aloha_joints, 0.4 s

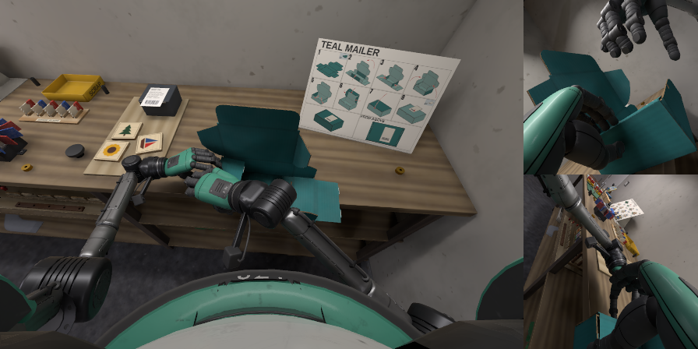R joints 0 13 -47 124 15 -58 -17, 311 117 987, 29 23 -93, 38 87 33, 89, tips 15 -5 124, 21 98 125, 4 99 125, -13 100 122, -27 98 105. L joints 18 18 -3 60 108 -93 -103, 430 130 926, 5 -80 -59, -3 59 -80, 22, tips 15 -28 124, 21 -65 125, 3 -66 125, -13 -66 122, -27 -67 110. Torso joints 391. Base. Head -1 55. Camera 76 -2 1438, 57 -1 -82, -2 -100 0
[0.309, 0.307, -0.059, 1.045, 1.888, -1.622, -1.801, 0.23, 0.015, -0.028, 0.124, 0.021, -0.065, 0.125, 0.003, -0.066, 0.125, -0.013, -0.066, 0.122, -0.027, -0.067, 0.110, 0.009, 0.221, -0.818, 2.172, 0.257, -1.009, -0.301, 0.92, 0.015, -0.005, 0.124, 0.021, 0.098, 0.125, 0.004, 0.099, 0.125, -0.013, 0.100, 0.122, -0.027, 0.098, 0.105, 0.391, 0.000, 0.000, 0.000, -0.020, 0.955]

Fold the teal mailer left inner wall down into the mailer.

[0.314, 0.308, -0.063, 1.028, 1.877, -1.616, -1.803, 0.08, 0.015, -0.028, 0.124, 0.021, -0.062, 0.125, 0.004, -0.051, 0.120, -0.013, -0.065, 0.122, -0.027, -0.068, 0.110, 0.089, 0.207, -0.874, 2.203, 0.013, -1.264, 0.037, 0.92, 0.015, -0.005, 0.124, 0.021, 0.099, 0.125, 0.004, 0.099, 0.125, -0.013, 0.099, 0.121, -0.027, 0.099, 0.106, 0.390, 0.000, 0.000, 0.000, -0.020, 0.955]
